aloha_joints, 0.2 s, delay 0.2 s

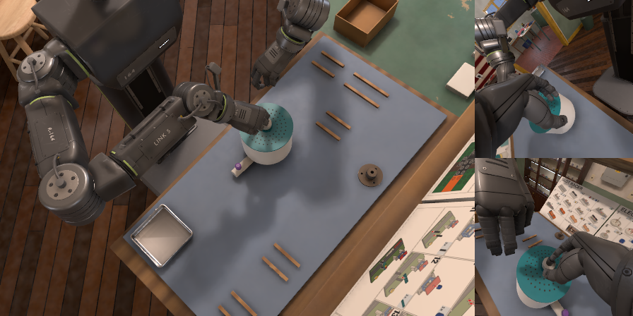R joints 98 28 -96 123 59 -57 91, 430 70 1028, -11 35 -93, 92 38 3, 12, tips 13 22 104, 12 56 107, 6 37 62, -8 34 56, -18 33 50. L joints 108 64 -103 120 128 -65 -55, 383 161 1039, 0 0 -100, 22 97 0, 38, tips 13 -14 104, 20 -64 105, 5 -64 105, -8 -34 55, -18 -33 50. Torso joints 713. Base. Camera 775 -229 1904, -33 20 -92, 72 69 -11
[1.884, 1.120, -1.791, 2.097, 2.229, -1.141, -0.953, 0.47, 0.013, -0.014, 0.104, 0.020, -0.064, 0.105, 0.005, -0.064, 0.105, -0.008, -0.034, 0.055, -0.018, -0.033, 0.050, 1.715, 0.497, -1.674, 2.139, 1.026, -0.992, 1.581, 0.14, 0.013, 0.022, 0.104, 0.012, 0.056, 0.107, 0.006, 0.037, 0.062, -0.008, 0.034, 0.056, -0.018, 0.033, 0.050, 0.713, 0.000, 0.000, 0.000]

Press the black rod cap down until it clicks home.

[1.894, 1.140, -1.793, 2.108, 2.215, -1.126, -0.907, 0.53, 0.012, -0.011, 0.104, 0.020, -0.068, 0.105, 0.005, -0.067, 0.105, -0.008, -0.034, 0.055, -0.018, -0.033, 0.050, 1.725, 0.500, -1.668, 2.138, 1.051, -0.996, 1.570, 0.16, 0.012, 0.022, 0.104, 0.010, 0.059, 0.105, 0.005, 0.037, 0.062, -0.008, 0.034, 0.056, -0.018, 0.033, 0.049, 0.714, 0.000, 0.000, 0.000]
